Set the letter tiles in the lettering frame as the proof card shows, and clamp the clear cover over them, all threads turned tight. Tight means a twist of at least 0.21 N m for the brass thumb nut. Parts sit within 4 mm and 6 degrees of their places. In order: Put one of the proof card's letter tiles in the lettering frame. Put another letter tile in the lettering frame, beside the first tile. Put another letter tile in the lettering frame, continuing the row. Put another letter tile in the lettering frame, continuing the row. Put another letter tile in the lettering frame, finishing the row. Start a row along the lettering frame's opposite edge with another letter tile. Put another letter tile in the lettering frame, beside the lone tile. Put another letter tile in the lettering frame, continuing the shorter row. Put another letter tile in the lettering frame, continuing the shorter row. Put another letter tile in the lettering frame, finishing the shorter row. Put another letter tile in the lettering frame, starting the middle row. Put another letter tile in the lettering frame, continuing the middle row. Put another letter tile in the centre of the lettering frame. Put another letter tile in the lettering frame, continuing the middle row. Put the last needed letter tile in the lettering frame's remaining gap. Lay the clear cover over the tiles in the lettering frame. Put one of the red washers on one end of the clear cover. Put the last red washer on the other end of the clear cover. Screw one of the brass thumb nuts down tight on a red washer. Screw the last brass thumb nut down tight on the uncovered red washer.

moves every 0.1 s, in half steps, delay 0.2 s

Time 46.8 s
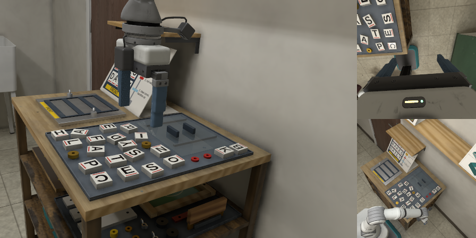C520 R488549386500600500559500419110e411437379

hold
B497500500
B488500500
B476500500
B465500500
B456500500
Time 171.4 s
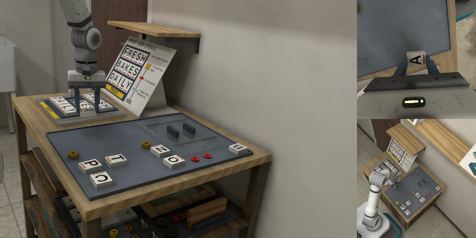C520 R433587492500600500407500463047e410451445

R446500631502482501500
R446502631502480501500
R446504631502482501500
R447506629502484501500
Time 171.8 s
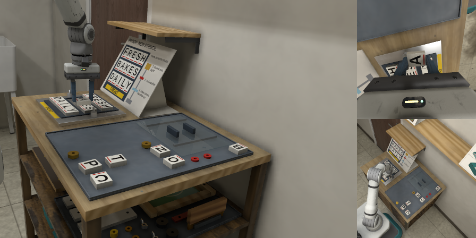C520 R422587518500600500413500452047e404459459

R449514621501488498500
R455522607501490498500
R469530577
R484532546
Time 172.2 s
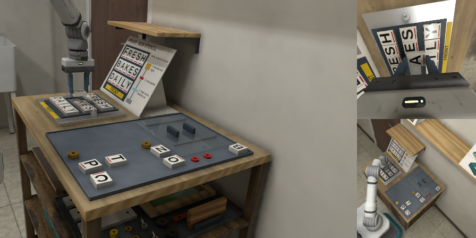C520 R411588544500600499419500442047e398472472

R495528519502500501500
R497520507
R499510502
hold
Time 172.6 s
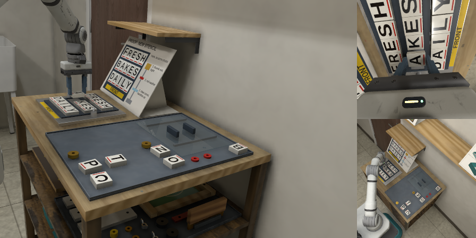C520 R406594556500600500420500440047e396483479

hold
hold
hold
R500508500
R500516500
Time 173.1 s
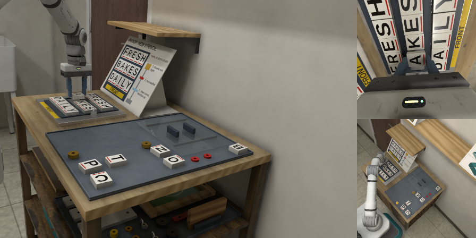C520 R406596556500600500420500440047e396484480

R500520500
R500516500
R501514498
R501510498
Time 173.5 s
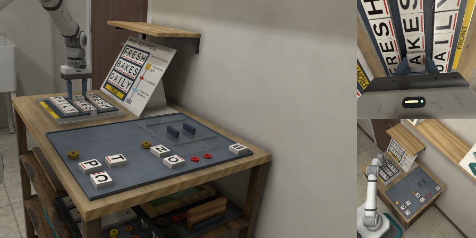C520 R406599556500600500420500440047e396485481

R503508497
R501504496
R501502496
R501500498500500500510
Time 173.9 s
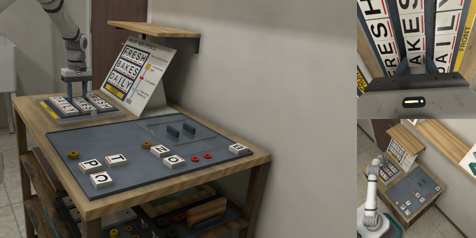C520 R406601555500600500420500440047e396487481

R501500498500500500509
hold
hold
R500498500
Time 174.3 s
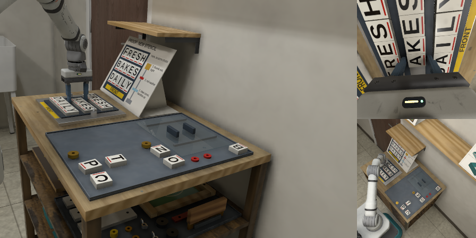C520 R406601555500600500420500440057e396486481

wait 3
R501476498
R509452495
R542436477
R576440456
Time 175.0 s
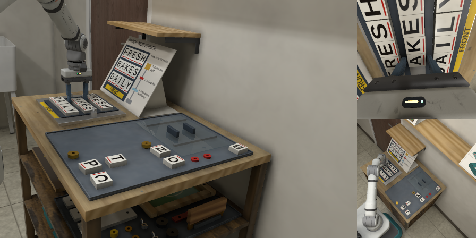C520 R406600555500600500420500440056e396485481

R606458442
R618478436
R622494434
R624498433500498497500
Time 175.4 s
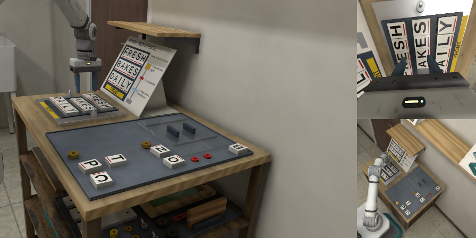C520 R420588548500600501420500440056e403476473

R624500433
R625498434
R624500433500500497500
R624500433
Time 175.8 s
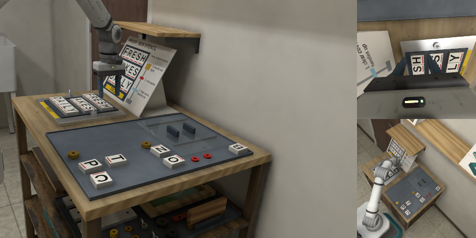C520 R446587535501600501421501439056e416472466

R624500433501498496500
R625500434
R624500433
R624500433500500497500
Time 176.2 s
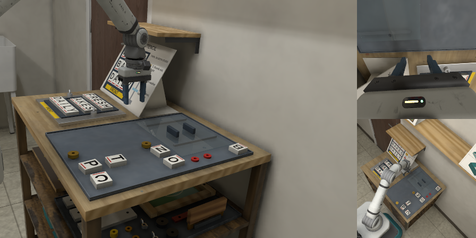C520 R471587521502600501421502439056e429472459

R624498433500498497500
R624500433501498496500
R624500433
R624500433
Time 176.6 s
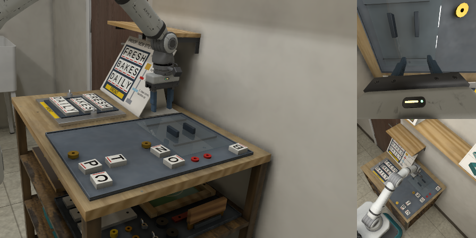C520 R497587508503600502422504438056e442476452

R624498433500498497500
R624500433
R622500434501500496500
R622504434
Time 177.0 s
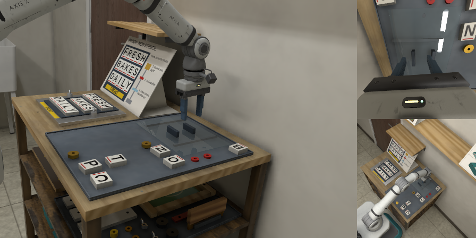C520 R523587495504600502422505437056e455484444

R614512438
R601524445
R570530461
R540532479
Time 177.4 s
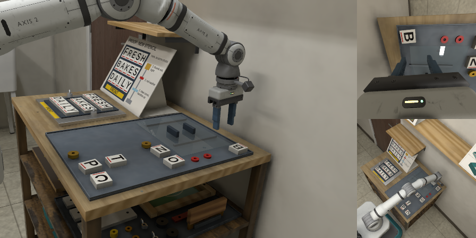C520 R548588481506600503422506437056e467501437

R518524491
R508518496
R503508500
hold
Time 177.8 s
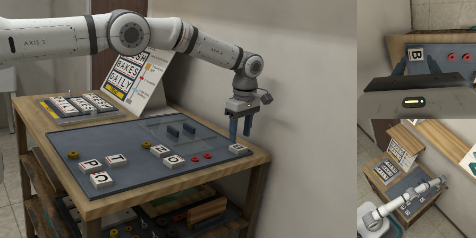C520 R559595476506600503423506437056e473517435

hold
R500500500
hold
hold
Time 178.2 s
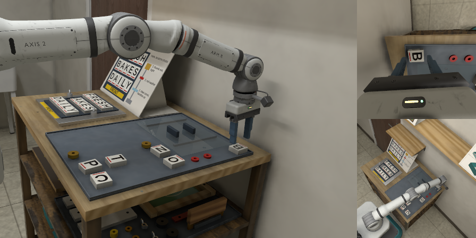C520 R559596476506600503423507437056e473518435

hold
R500506503
R501514506501498498500
R501522506
R500524503
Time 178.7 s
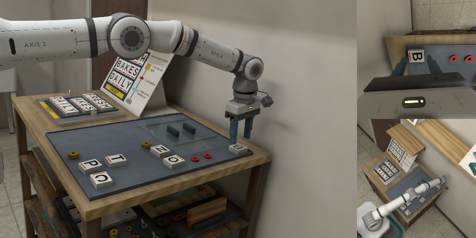C520 R559596476506600503423507437056e473519435

R499524502
R502520501
R500512500
R500508500
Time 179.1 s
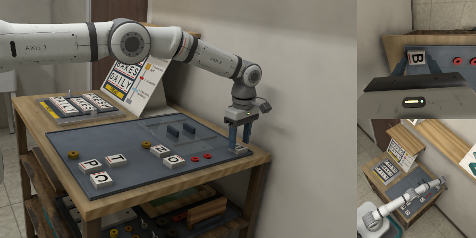C520 R559601477507600503423507436056e473521435

hold
hold
hold
R498500499500500500483
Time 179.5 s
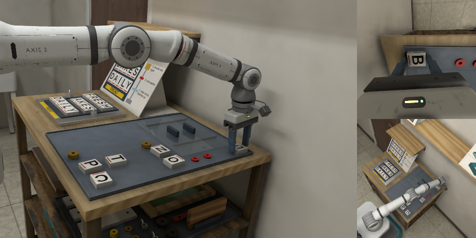C520 R559603477507600503423508437056e474523435

hold
hold
R500498500
hold
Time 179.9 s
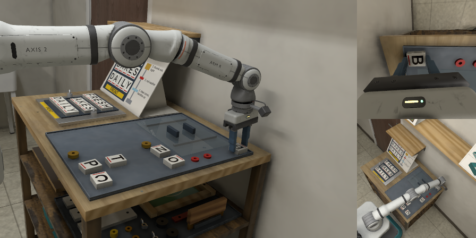C520 R559603477507600503423508437048e473523435

hold
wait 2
R500476500
R495452503
R468430518500496500500
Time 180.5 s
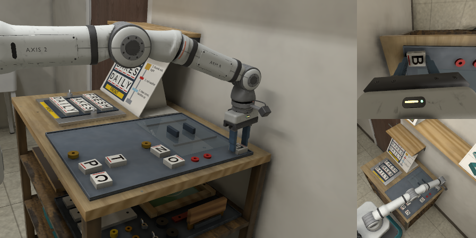C520 R559603477507600503423507437047e474523435

R436428535500490500500
R406442553497476500500
R390468560497464500500
R383490565494448501500
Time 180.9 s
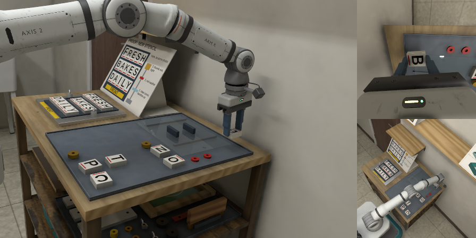C520 R551590482507600504426508433047e470507437

R383496565494436501500
R387498563494428501500
R391498562496426502500
R391500562496426502500
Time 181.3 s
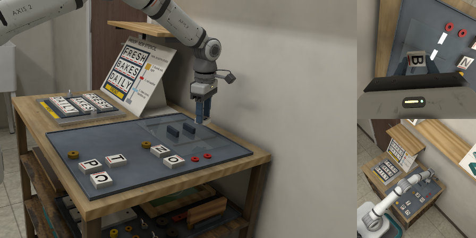C520 R527587495507600503458505409047e457488444

R391500562496426502500
R390500560497426500500
R390498560497426500500
R390498560497426500500
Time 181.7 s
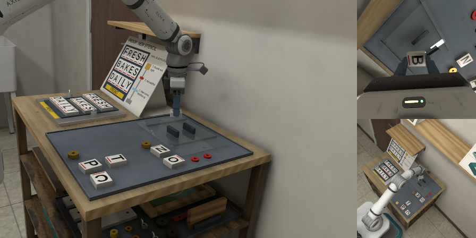C520 R504587507505600503510502401047e446479450

R391500562496426502500
R391500562496426502500
R391500562497424500500
R390498563499424502500
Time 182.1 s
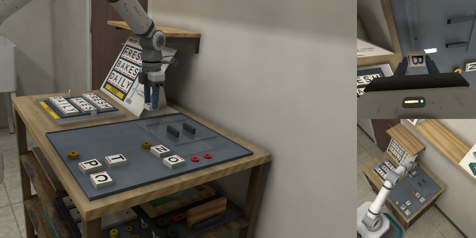C520 R481587519503600502559500420047e435475457

R390498560499426502500
R390500560499426502500
R390500560499426502500
R391500562499426502500
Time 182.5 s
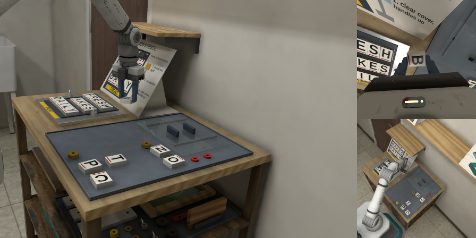C520 R458587532502600502592499462047e424473463

R391500562500426500500
R390498563500426500500
R385500564499428502500
R383502565500438503500
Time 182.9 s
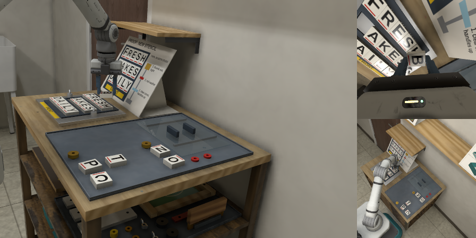C520 R436587544501600502599499514047e412475470

R386506565502450501500
R395512560502466501500
R407522551500480500500
R436530535500490500500
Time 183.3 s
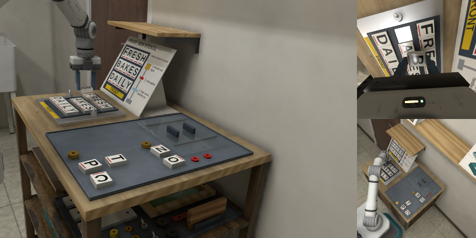C520 R412588557499600501585500553047e400480477

R462530521
R485524509
R495516503
R500510500
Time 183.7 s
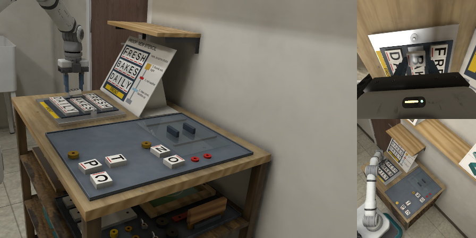C520 R400594563499600501581500559047e393488482

hold
hold
hold
hold
R500506500502500501500
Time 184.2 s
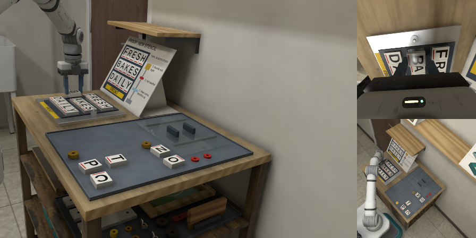C520 R400596564499600501581500559047e393490483

R499514502
R500520500
R500518500
R500514500
R500510500
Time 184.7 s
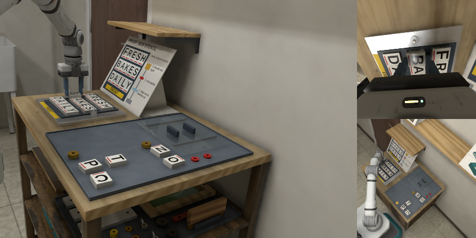C520 R400598564498600502581500559047e393491484

R500506500
R498504499
hold
R500502500499500502510
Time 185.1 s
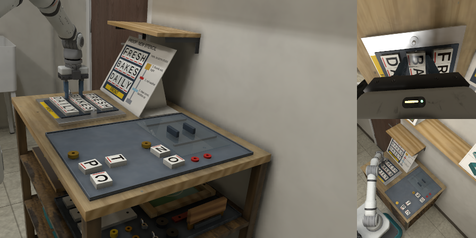C520 R400601564498600502581500559047e393492484

R500502500499500502509
R500502500500500500500
R500500500
hold
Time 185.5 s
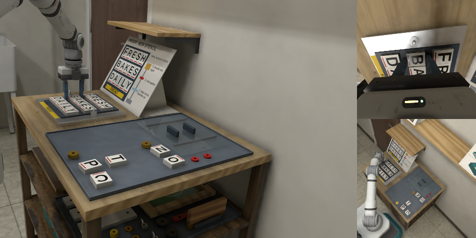C520 R400601564498600501581501559057e393493485

hold
hold
hold
R500478500
R505456497500500500538
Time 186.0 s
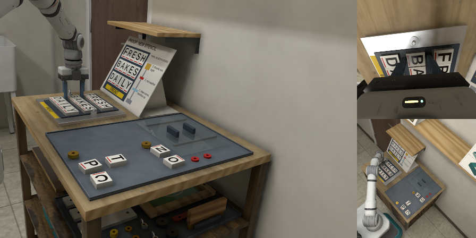C520 R400601564498600502581501559056e393493485

R532438479
R563440461
R592454446
R604474438
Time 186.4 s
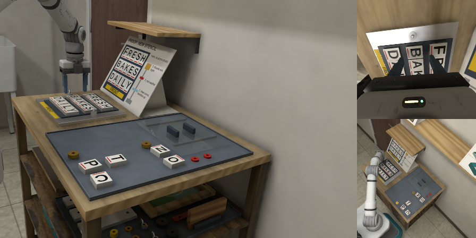C520 R404592561498600502581500559073e394487482

R611490433498502499500
R611496433
R612500431
R614500432498500499500
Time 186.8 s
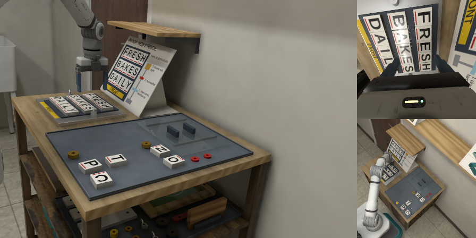C520 R425587549498600502581500558094e405477474

R612500434
R611500433
R611500433
R612498431498500499500
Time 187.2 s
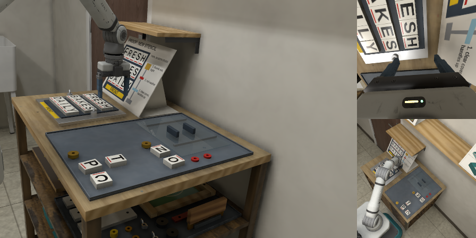C520 R449587535499600501581500558094e417474467

R611498433
R612500434498502499500
R611500433
R612500431
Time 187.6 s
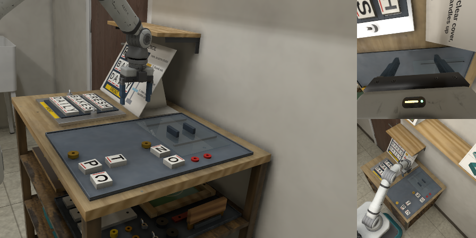C520 R472587522499600501581501558094e429473460

R612500431500500497500
R610504434
R599508441
R585514448
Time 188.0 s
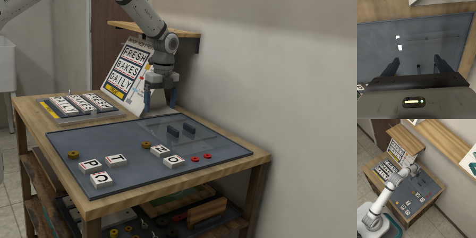C520 R495587508499600501582500558094e441476453

R561516462
R537518476
R518516491
R508514496
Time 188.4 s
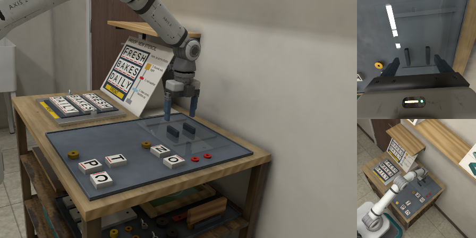C520 R511590499499600501582500558094e450482448

R504508498
hold
hold
hold
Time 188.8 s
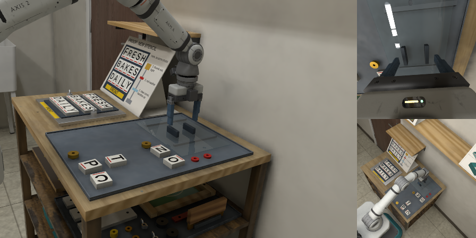C520 R513593498500600500582500558094e452485448

hold
R496514499
R494528498
R494534498
R498530499
R498520499
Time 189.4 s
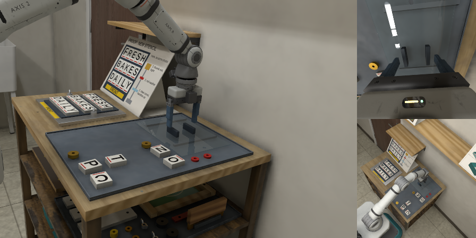C520 R513596498500600500582500558094e452486448

R500512500
hold
hold
R500498500499500502477
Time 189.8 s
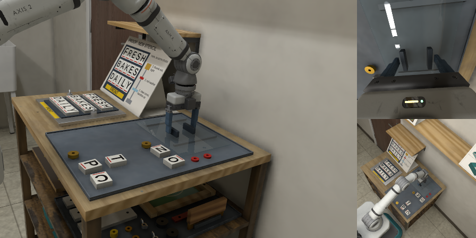C520 R512600498500600500582500558094e453488449

hold
R500500500
hold
hold
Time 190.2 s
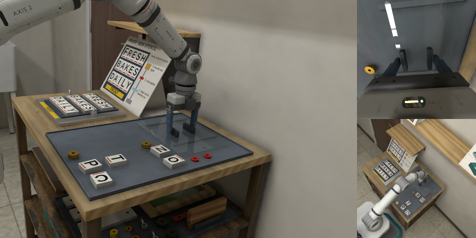C520 R512600498499600500582501558084e454489449

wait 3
R500480500
R497460497
R483434489
R462424477
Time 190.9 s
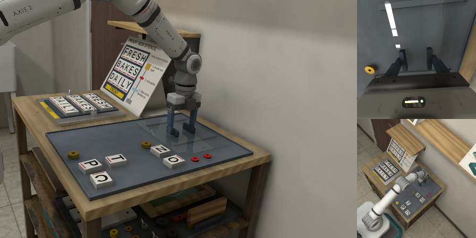C520 R512600498499600500582501558081e453488449

R435438460
R414466451
R398488461
R392494485
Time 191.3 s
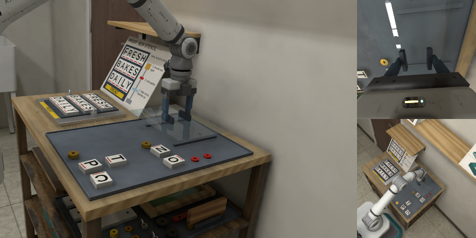C520 R505587493500600500582500558081e447474445

R391498515500498500500
R396498537
R402498555499498502500
R408496567
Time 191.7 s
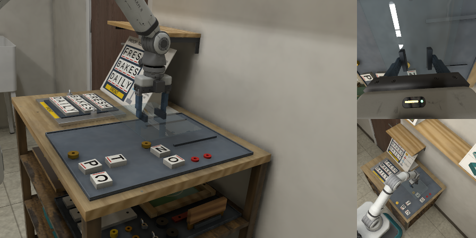C520 R484586489500600500582500558081e435462442

R411498572500498503500
R413498576502498501500
R416498576
R414498578
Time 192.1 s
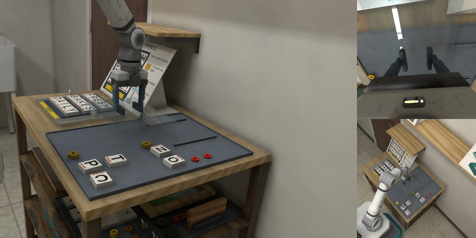C520 R464586502499600500581501559081e426461449

R416498576502498501500
R416496576
R416498576
R414498578502498501500
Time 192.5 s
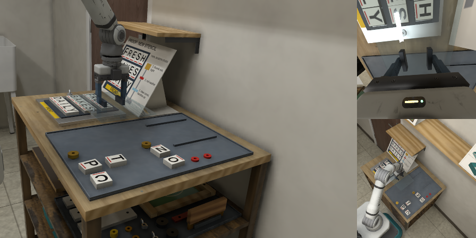C520 R446586517499600500581501559081e416462457

R414498578
R417500574
R422504571
R431508563
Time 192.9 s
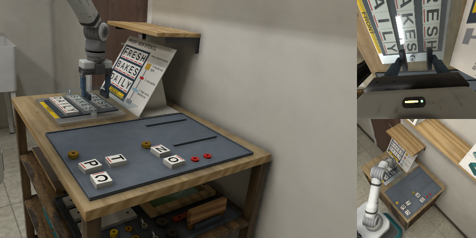C520 R429586533499600500580501560081e407467465

R447510547
R465510531
R482510516
R491508508
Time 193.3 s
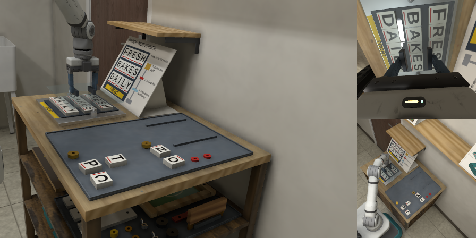C520 R414587545499600500580501560081e400473472

R496506502
R500500500
hold
hold
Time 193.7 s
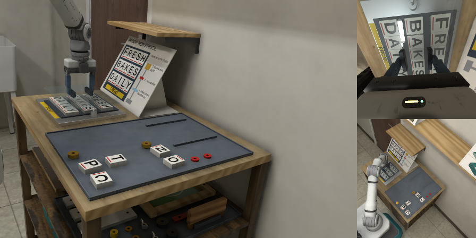C520 R411590548498600501580501560081e399475474

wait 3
R500502500
R500506500
R500508500
R500504500
